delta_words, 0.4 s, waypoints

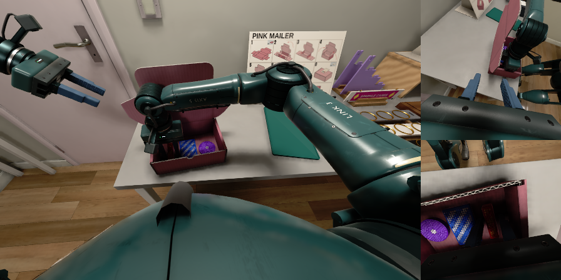R -139 397 285, -1 100 1, -98 0 -22, 34. L -305 208 334, 70 70 15, 21 0 -98, 45. Base. Head -10 49. Camera 418, 0 76 65, 100 0 0

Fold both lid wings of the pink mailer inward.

R up 30 tipaway 0 L up 1 away 1 tipaway 0 B500500500 E503497
